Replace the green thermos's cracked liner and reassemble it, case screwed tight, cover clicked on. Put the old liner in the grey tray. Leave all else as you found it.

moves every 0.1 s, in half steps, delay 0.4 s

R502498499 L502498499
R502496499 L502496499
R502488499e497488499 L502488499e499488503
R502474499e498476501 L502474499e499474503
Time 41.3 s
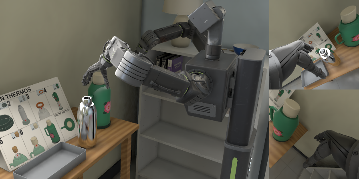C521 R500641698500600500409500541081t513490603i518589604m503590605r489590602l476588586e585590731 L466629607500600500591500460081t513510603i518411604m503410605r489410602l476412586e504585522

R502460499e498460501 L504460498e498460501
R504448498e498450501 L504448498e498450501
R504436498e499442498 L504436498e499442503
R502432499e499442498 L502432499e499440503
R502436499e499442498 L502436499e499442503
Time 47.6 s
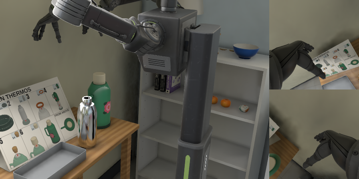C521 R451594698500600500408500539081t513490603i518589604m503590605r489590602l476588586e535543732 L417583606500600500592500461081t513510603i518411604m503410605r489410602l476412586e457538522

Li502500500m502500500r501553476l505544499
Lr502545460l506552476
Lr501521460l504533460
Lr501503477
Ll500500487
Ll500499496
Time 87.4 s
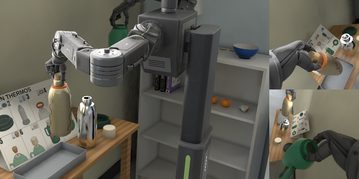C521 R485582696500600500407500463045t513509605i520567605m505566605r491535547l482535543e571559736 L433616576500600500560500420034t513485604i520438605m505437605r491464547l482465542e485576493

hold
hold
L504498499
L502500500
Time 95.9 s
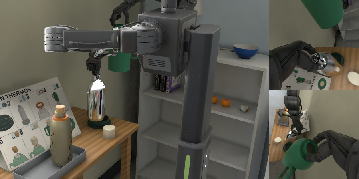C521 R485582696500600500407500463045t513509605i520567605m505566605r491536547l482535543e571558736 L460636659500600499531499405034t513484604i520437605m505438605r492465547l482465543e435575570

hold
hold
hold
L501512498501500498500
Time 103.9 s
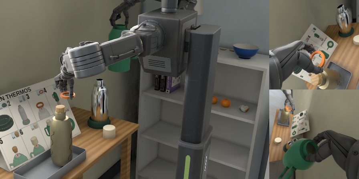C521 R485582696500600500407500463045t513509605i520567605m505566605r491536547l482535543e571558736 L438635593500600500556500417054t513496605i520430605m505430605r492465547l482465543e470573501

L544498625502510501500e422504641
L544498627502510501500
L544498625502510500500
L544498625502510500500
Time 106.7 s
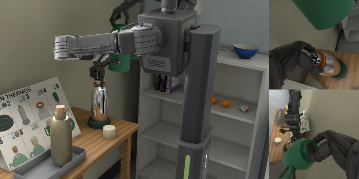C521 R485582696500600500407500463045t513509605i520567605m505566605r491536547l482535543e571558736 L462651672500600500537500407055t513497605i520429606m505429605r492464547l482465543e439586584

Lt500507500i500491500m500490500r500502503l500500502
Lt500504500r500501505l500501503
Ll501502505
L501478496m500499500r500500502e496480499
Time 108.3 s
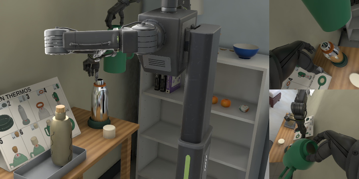C521 R478582689501600500418501443045t513509605i520567605m505566605r491536547l482535543e564550736 L456637652500600500543500410061t513498605i520424606m505424605r492466555l482467550e435576566

R456498445499452502500 L460492364500490498500t500501500i500499500m500501500e573482354
R473498463499470502500 L460492364500490500500t500497500i500500499m500501500
R487498480 L462492363500490500500t500500499i500501500m500499500
R499498494500494500500 L462494365498490500500t500499500
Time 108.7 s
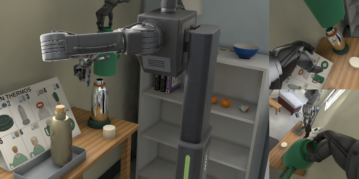C521 R467583677501600500445501417045t513509605i520567605m505566605r491536547l482535543e545543733 L449636629500600500548501412055t513495605i520427606m505428605r492466555l482467550e439574540

R504498499500498500500 L462494365498488500500t500501500i500501500
L461492367498488500500
L461494369500490498500
L468502388500492500500
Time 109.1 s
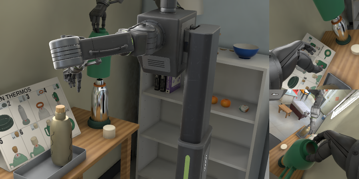C521 R462583671500600500460500408045t513509605i520567605m505566605r491536547l482535543e534541731 L442634606500600501553501415052t513492604i520428605m505429605r492466555l482467550e454572515

L476512415500494500500
L486514450498496500500
hold
hold
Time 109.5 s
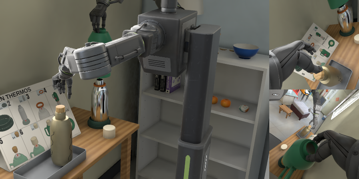C521 R463583671500600500461500408045t513509605i520567605m505566605r491536547l482535543e533541731 L435633584500600501558500418052t513493604i520428605m505429605r492466555l482467550e475573498

hold
hold
hold
hold
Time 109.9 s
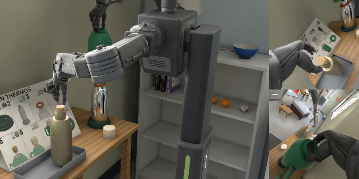C521 R462583671500600500460500408045t513509605i520567605m505566605r491536547l482535543e533541731 L433635575500600500560500420052t513493604i520428605m505429605r492466555l482467550e483574494

hold
R503498503 L502498501
hold
L504498501
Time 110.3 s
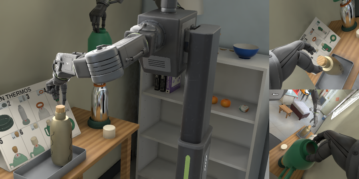C521 R462583671500600500460500408045t513509605i520567605m505566605r491536547l482535543e533541731 L433635575500600500560500420052t513493604i520428605m505429605r492466555l482467550e484574494

L504498501
R504496501
hold
hold
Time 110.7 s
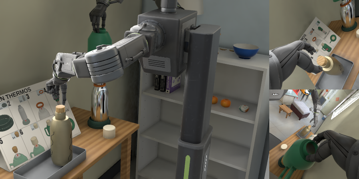C521 R462583671500600500461500408045t513509605i520567605m505566605r491536547l482535543e533541731 L433635575500600500560500420052t513493604i520428605m505429605r492466555l482467550e483574494

R504522499500496500500
R504544499500490500500
R504558501500472500500e476528504
R502560501500452500500e461532499
R502560501500434500500e447536494
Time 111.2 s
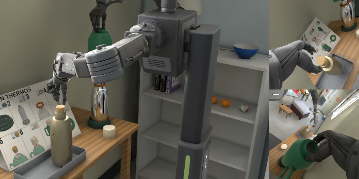C521 R463583671500600500461500408045t513509605i520567605m505566605r491536547l482535543e534541731 L433635575500600500560500420052t513493604i520428605m505429605r492466555l482467550e483574494

R502562500500422500500e436540488
R502562500498418500500e432538483
R503562497498416500500
R504560499500416500500
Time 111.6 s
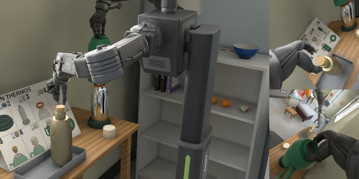C521 R463591672501600500474500404045t513509605i520567605m505566605r491536547l482535543e530545731 L433635575500600500560500420052t513493604i520428605m505429605r492466555l482467550e483574494

R504558499500414502500e429508461
R504556499500414502500e427464441
R504554499500416502500e426428421
R502552500500416500500e423416401
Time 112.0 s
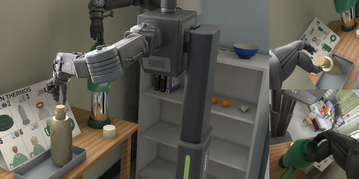C521 R463602672501600500520500402045t513509605i520567605m505566605r491536547l482535543e520552729 L433635575500600500560500420052t513493604i520428605m505429605r492466555l482467550e484574494

R502550501500416500500e425424388
R501550504500416502500e430442385
R503552503500416502500e438464393
R503558503500416502500e445494414
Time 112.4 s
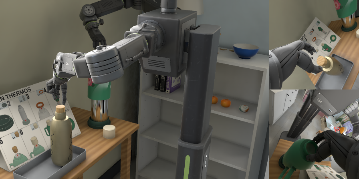C521 R463613671500600500565499424045t513509605i520567605m505566605r491536547l482535543e508549720 L433635576500600500560500420052t513493604i520428605m505429605r492466555l482467550e484574494

R505566503500418502500e451520438 L503500503t500497500i500503500m500503500
R502572501500426500500e458542462 L503516503t500495500i500505500m500505500
R502572501500438500500e467552481 L503534505t500495500i500505500m500505500
R502562500500460502500e476552493 L503546503t500495500i500505500m500505500
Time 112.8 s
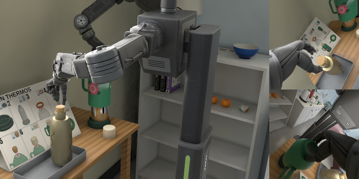C521 R463622671501600500593499464045t513509605i520567605m505566605r491536547l482535543e496539702 L433635575500600500560500420052t513493604i520428605m505429605r492466555l482467550e484574494

R504548499500478502500e484544502 L503546503t500496500i500505500m500505500
R504538499e491536506 L504532501t500496500i500505500m500505500
R504530501e494532508 L504516501t500496500i500505500m500505500
R504520501 Lt500496500i500505500m500505500
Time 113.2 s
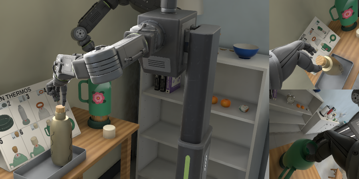C521 R463634672501600500600499507045t513509605i520567605m505566605r491536547l482535543e488544694 L433638576500600500560500420044t513489604i520433605m505433606r492466555l482467550e482574494

Lt500501500i500505500m500501500
Lt500496500i500501500m500502499
Lt501489498i500503499m500504498r500500498l500500498
Lt501483497i499505499m500507498
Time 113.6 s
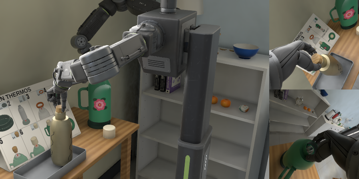C521 R462642671501600500599499517045t513509605i520567605m505566605r491536547l482535543e486551695 L433644576500600500560500420033t513485604i520439605m505439606r492466555l482467550e480574495

Li499507499m500507498r500500498l501500498
Li499508498m500509497r500500498l501499498
Lt501485497i499509498r500500498
R501504504 Li499508498m500509498r500500498l500500498
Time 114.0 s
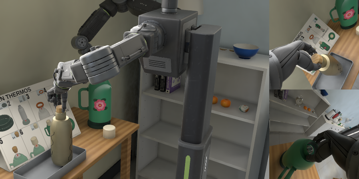C521 R463642671500600500599500517045t512509604i520567605m505566605r491536547l482535543e486551695 L433644576500600500560500420031t513484605i520440605m505440605r492466555l482467550e480574496

R501498504
R501494504500500502500 Lr500500498l500500498
R500490502
Lt501484496m500508497r500500498l500500498
R504492499500500502500
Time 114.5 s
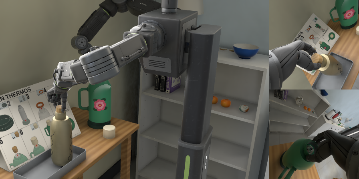C521 R463642671500600500599500517045t512509604i520567605m505566605r491536547l482535543e486551695 L433644576500600500560500420029t513483605i520441605m505441605r492466551l482466546e480574496

hold
Lt501487497i499506499m500506498r499499499l500499499
R502498501 Lt501489498i499505499m500505499
hold
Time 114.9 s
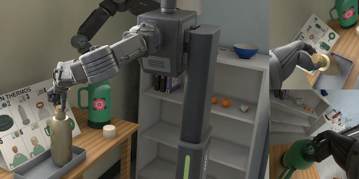C521 R462641672500600501599500517045t513509604i520567605m505566605r491536547l482535543e487551696 L433644576500600500560500420029t513483605i520441605m505441605r492466549l482466544e480574496

Lm500506498r500499499
R504498501502500501500
R504498501505500503500
R506498501507500504500e498502499
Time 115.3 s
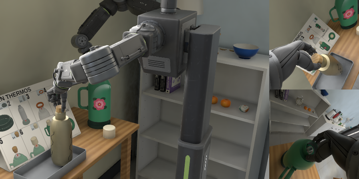C521 R462641672499600501599501517045t513509604i520567605m505566605r491536547l482535543e487550696 L433644576500600500560500420030t513483604i520441605m505441606r491465548l482465543e480574496

hold
hold
hold
hold
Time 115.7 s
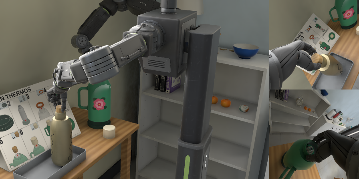C521 R463641672498600502599501517045t513509604i520567605m505566605r491536547l482535543e487550695 L433644576500600500560500420030t513483605i520441605m505441605r492465547l482465543e480574496

R502498500
R501500498
R501506498
R502510500
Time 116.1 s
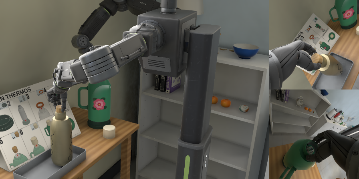C521 R463641672497600504599502517045t513509604i520567605m505566605r491536547l482535543e487550696 L433644576500600500560500420030t513483605i520441605m505441605r492465547l482465543e480574496

R502512501498500500500
R502510501498500499500
R504506501
R504502501
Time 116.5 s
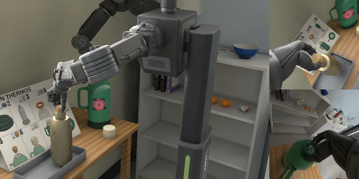C521 R463642671498600504599502517045t513509604i520567605m505566605r491536547l482535543e487550695 L433644576500600500560500420030t513483605i520441605m505441605r492465547l482465543e480574496

hold
hold
R504502501 L502484501
R502506501500504500500 L502468501
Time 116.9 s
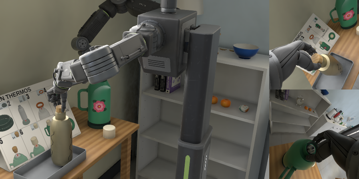C521 R463644671498600503599501517045t513509604i520567605m505566605r491536547l482535543e486552696 L433644576500600500560500420030t513483605i520441605m505441605r492465547l482465543e480574496

R502506500500524500500i498479495m499480494e504522518 L506456507
R502504500500548502500 L508456515500502500500
R504502501500578502500e523534554 L511462530500504500500
R502502501500600500500 L518470549500508500500
R502502501500616500500 L523478579500512500500
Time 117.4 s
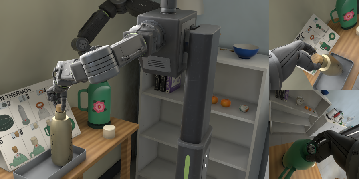C521 R463645671498600503599501517045t513509604i520567605m505566605r491536547l482535543e486553696 L433642576500600500560500420030t513483605i520441605m505441605r492465547l482465543e481574495

R500502502500624500500e559538585 L527480605500516500500
R502502501498626500500e578550597 L520482623500518500500e383484579
R503502503498626500500e591558600 L511482633500520500500e380476600
R503502503499626502500e597552590 L491484636500518502500t500488498i499506499r500499500
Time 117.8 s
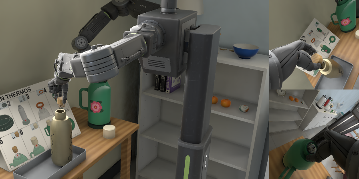C521 R463645671499600504598502479045t513509604i519567605m504566605r491536547l482535543e489557703 L434636580500600500558500419030t513483605i520441605m505441605r492465547l482465543e479573496

R503502503499626502500 L474484635500516502500t500486497i499507498
R503500503499624502500 L461484632502516501500t500485496m500507498
R503502503499620502500 L456486627502514500500t500484496i499508498
R503502503499612502500e563490533 L458488612502512500500
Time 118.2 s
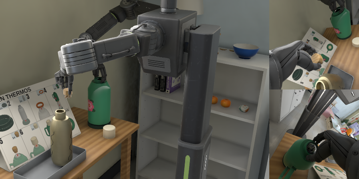C521 R462645671502600504559502419045t513509604i519567605m504566605r491536547l482535543e500564718 L436633599500600500550499413030t513483605i520441605m505441605r492465547l482465543e462571507

R503502503499606502500e553492525 L466490592502510501500
R505502503499598502500e546502520 L479492558
R506502501499594502500t503541486e541516519 L490494529
R508502498500594502500
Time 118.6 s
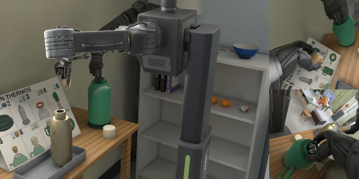C521 R462645671503600502491502400045t513509604i519567605m504566605r491536547l482535543e515566729 L430631621500600499541499409029t512483604i520441605m505441605r492464547l482465543e445567528

R506502499500596502500
R504504499503602503500
R502502501503610503500
R502502501503618503500e472566484
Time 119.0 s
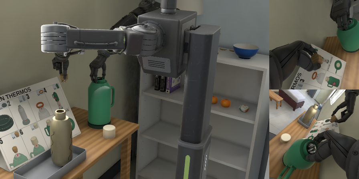C521 R462645672503600500437502423045t513509604i519567605m504566605r491536547l482535543e524566733 L426630633500600500537500407029t512483604i520441605m505441605r492464547l482465543e440567539

R502502500503622503500e438544471 Lt502484497m500508498
R503502497502618501500e406508456
R504502491502610500500e365434433
R504502493502608500500e337360392
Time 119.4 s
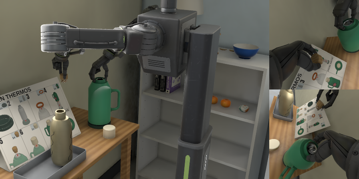C521 R462646672502600499405502470045t511510604i519567605m504567605r491536547l482535543e528576735 L426630634500600500537500407029t512483604i520441605m505441605r492464547l482465543e440566539

R504502501506614499500e337332355 L501498498
R502502508508622498500e365358343
R498502509508626498500e400406353
R499500506506624499500e431448381
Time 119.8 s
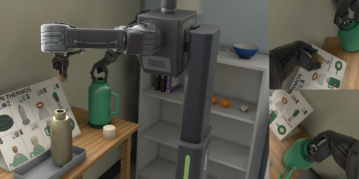C521 R462646671501600497407502537045t511510604i519567605m504567605r491536547l482535543e515578729 L426630634500600500537500407029t513483605i520441605m505441606r492464547l482465543e440567539

R501500504504614499500e455472412
R504504501501602498500e462450390
R504502499501586498500e468424353
R498500500502572500500t507542487e477432366
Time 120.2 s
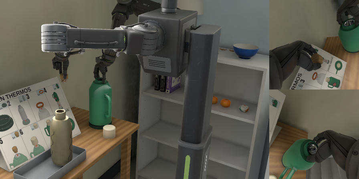C521 R463646671500600498443502582045t510509604i519566605m504566605r491536547l482535543e492554706 L426629633500600500537500407029t513483605i520441605m505441606r492464547l482465543e440566539

R496498501502548501500
R497498503500526502500
hold
hold
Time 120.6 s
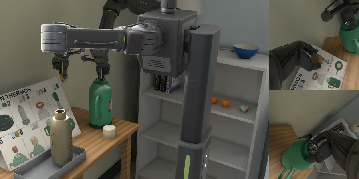C521 R463646671501600499510501599045t510508604i519566605m504566605r491536547l482535543e485545688 L426629633500600500537500407029t513483605i520441605m505441606r492464547l482465543e440566539

hold
hold
hold
Rt507542486
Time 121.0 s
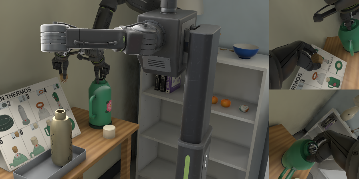C521 R463646671500600500531500595045t511509604i519566605m504566605r491536547l482535543e484540678 L425630633500600500537500407029t513483605i520441605m505441606r492464547l482465543e440566539

R500502502t505529494i499486498m501486496
Rt501507500i500497500m500497500
R502502501500498500500t499499500i500501500m500501500
R502500501t499499500i500501500m500501500e501498494
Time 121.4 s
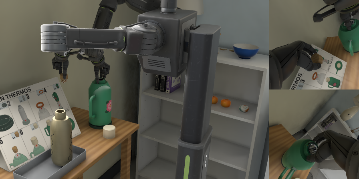C521 R463646671500600500531500595045t511509604i519566605m504566605r491536547l482535543e484540678 L426630633500600501537500407029t513483605i520441605m505441606r492464547l482465543e440566539

R502496501t500499500i500502500m500502500
R502492501500494500500t501499500i500502500m500502500
R504492499500486500500t501494499i500506500m500506500r500500501l500500501e503500514
R506494499500466500500t502492500i500511500m501512500r500498505l500498504e505506530
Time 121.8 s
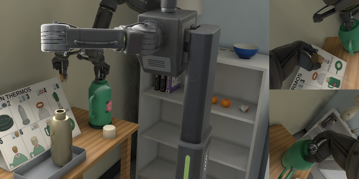C521 R463646671500600500531500595049t510506604i519568605m504567605r491536547l482535543e484540678 L426629633500600500537500407029t513483605i520441605m505441606r492464547l482465543e440566539

R506498501500442500500t501494500m501510500r500499503l500499503e507512550
R504498501500414500500t501498501i500504500m501504500r500498503l501499505e513522573
R502498501498394500500t501501500r500498503e524526593
R502500501498380500500l501499503e533534607
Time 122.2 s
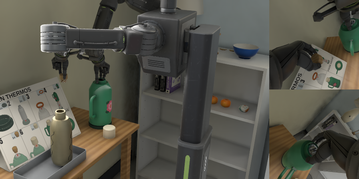C521 R463645671500600500526500597058t511502604i519572605m504573605r491536548l482535543e485539678 L425630633500600501537500407029t513483605i520441605m505441606r492464547l482465543e440566539

R502500500499374502500r500500502e544532611
R503498497499372502500l500500501e553524605
R505498497499372502500r500500501e573532619
R505498497498372500500r500500501e597550633
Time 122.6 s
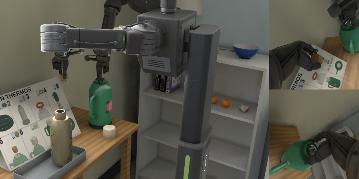C521 R463645671501600500476500597068t512499604i519579605m505579605r491533553l482533549e487542688 L425630633500600501537501407029t513483605i520441605m505441606r492464547l482465543e440566539

R506500499499372502500e619564639 L504500501498500500500
R505498503499372502500r500501501e627564620 L502498501
R505498505499374502500e618552594
R505498503499380502500e593530563 L502498500
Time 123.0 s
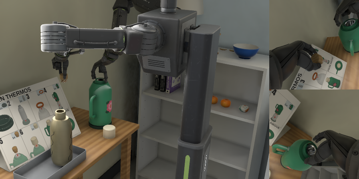C521 R463645671501600500422501563067t513499604i519579605m505579605r491533554l482533550e495546706 L425629633500600501537501407029t513483605i520441605m505441606r492464547l482465543e440566539

R502496500497392503500e554502530
R500496498497416503500
R498496499497436503500e491464486
R500498498496450501500e479458478 L501500498
